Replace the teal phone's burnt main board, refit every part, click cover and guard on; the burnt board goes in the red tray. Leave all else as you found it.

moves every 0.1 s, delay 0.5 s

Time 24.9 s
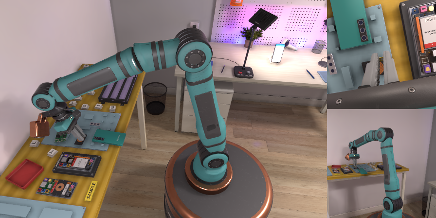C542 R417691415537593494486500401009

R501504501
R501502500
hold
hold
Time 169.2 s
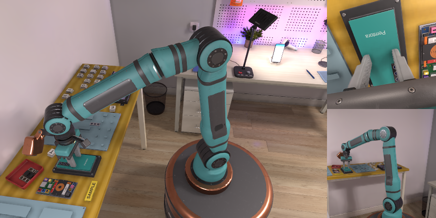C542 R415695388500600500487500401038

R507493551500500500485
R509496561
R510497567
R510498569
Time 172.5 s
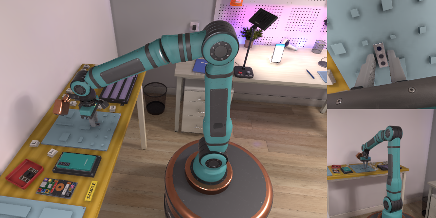C542 R420699443500600500487500401023

R501499500
R501499500500500501477
hold
hold
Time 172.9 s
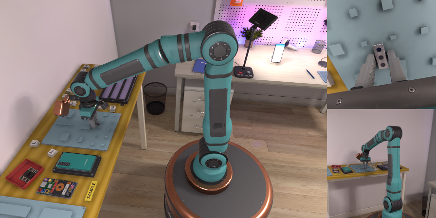C542 R420700443500600500487500401023

hold
R501498500
R501497500
R501495500
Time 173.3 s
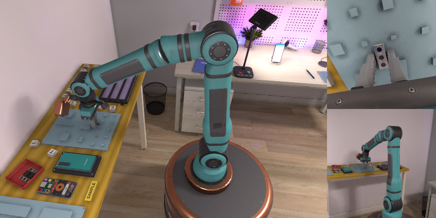C542 R420701444500600500487500401017

R501493500
R501491500
R501489500
R501487499
R500483495
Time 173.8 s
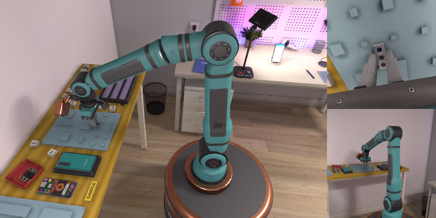C542 R420700443500600500487500401016

R497480488
R493480474
R489483461
R486489449
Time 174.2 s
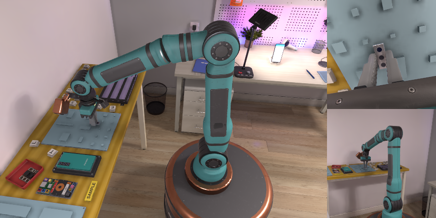C542 R420698443499600500487500401016

R484494443
R482497440
R483499438
R483499438
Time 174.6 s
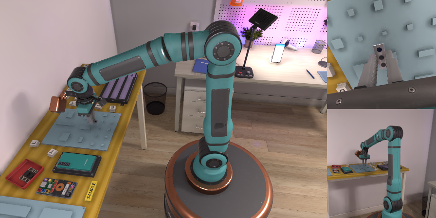C542 R419692439499600500487500401016

R483499438
R483499439
R483499440
R484501445
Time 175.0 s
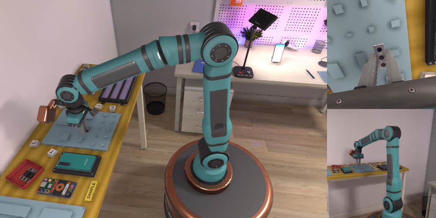C542 R414690421500600501487501401016

R487502453
R490504464
R494504476
R497504486
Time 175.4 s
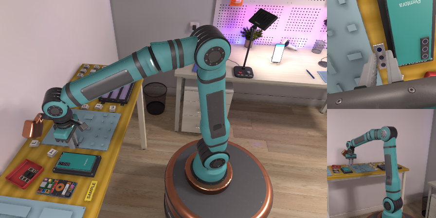C542 R409691401500600501487501401016

hold
hold
hold
hold
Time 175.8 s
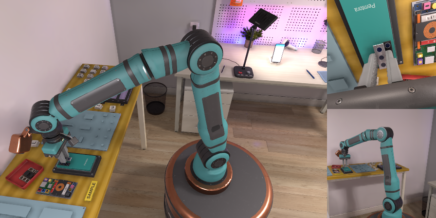C542 R404692387500600501487500401016

R501499501
R501500501
R501502501
R501503501
R501503500
hold
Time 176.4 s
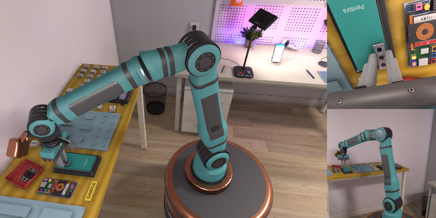C542 R404693384499600500487500401016

R501501500
hold
hold
R501499500
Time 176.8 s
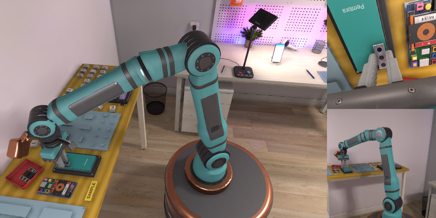C542 R404694384499600500487500401016

R501498500
hold
R501498501
R501499501
R501500501
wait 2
R501498501
R501497501
hold
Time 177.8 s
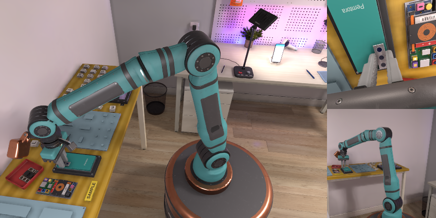C542 R404694384500600500487500401016

hold
R501499500
R501500500
R501501500
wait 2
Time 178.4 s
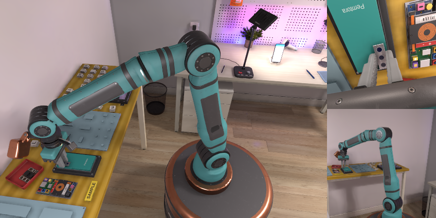C542 R404694384500600500487500401016

hold
R501499501500500500510
R501499501500500500507
hold
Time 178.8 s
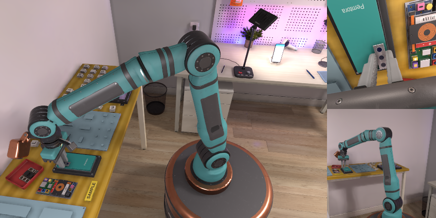C542 R404694384500600500487500401016

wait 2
R501496500
R501494500
R501493500
R501493500
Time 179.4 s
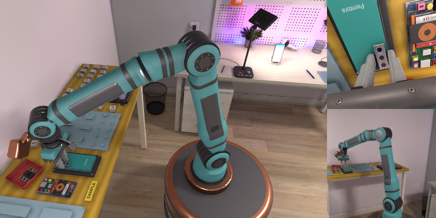C542 R404694384500600500487500401023

hold
hold
hold
R501498500500500500477
hold
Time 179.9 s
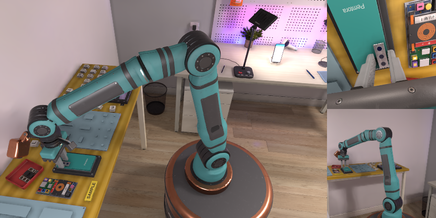C542 R404693384500600500487500401023

hold
hold
R501500501
R501502501
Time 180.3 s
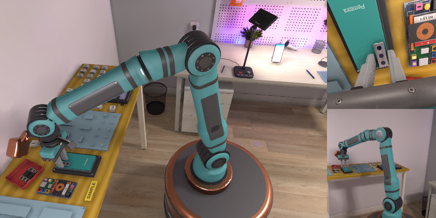C542 R404693384500600500487500401023

R501504501
R501505500
R502506500
R501508500
R501512500
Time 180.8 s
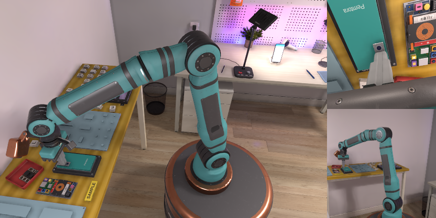C542 R404693384500600500487500401000

R501516500
R501518500
hold
hold
hold
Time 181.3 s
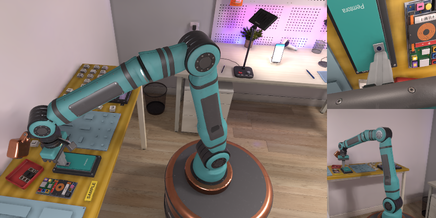C542 R404694384499600500487500401000

R501510500
R501503500
R501499500
R502495500
R502489500
R503483500500500501540
R509480500500500501540
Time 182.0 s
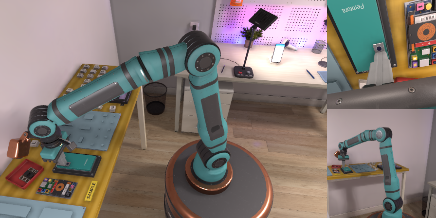C542 R404694384500600500487500401000

R516479498500500500540
R525477497500500500540
R531473496500500500540
R529470496500500500529
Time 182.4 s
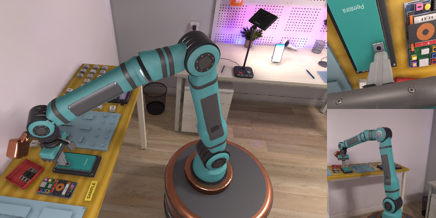C542 R404693384500600500487500401000

R524470497
R515475498
R509481499
R505487500
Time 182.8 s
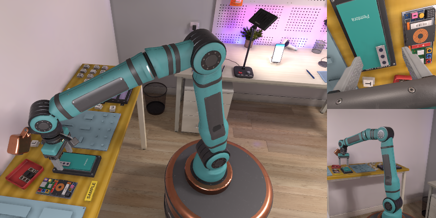C542 R408686383500600500487500401082

hold
hold
hold
hold
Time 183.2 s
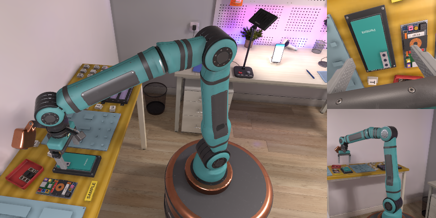C542 R415678382500600501487500401100

hold
hold
hold
hold
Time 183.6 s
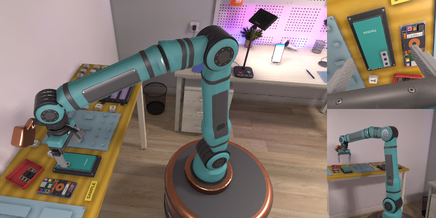C542 R416676382500600501487500401100

hold
R501498501
hold
hold
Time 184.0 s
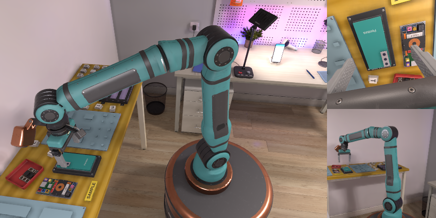C542 R416676382500600501487501401100

hold
hold
hold
hold
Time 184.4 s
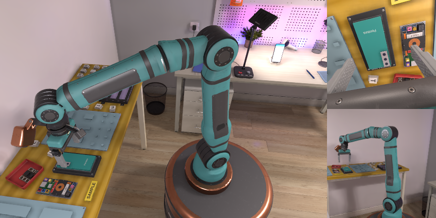C542 R416676382500600501487500401100

done
